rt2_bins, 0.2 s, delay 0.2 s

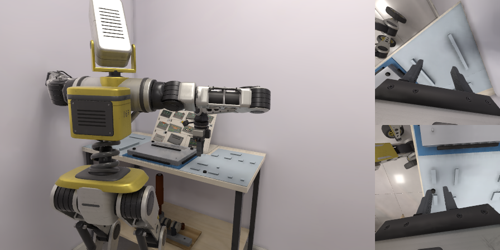R 255 -309 86, 1 0 -100, 98 -17 0, 28. L 509 271 133, -1 -1 -100, 91 40 -1, 70. Base. Camera -740 -379 427, 97 13 -20, 14 -99 3

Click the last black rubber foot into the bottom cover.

0 123 126 119 128 128 128 190 128 128 128 128 128 128 94 128 128 128
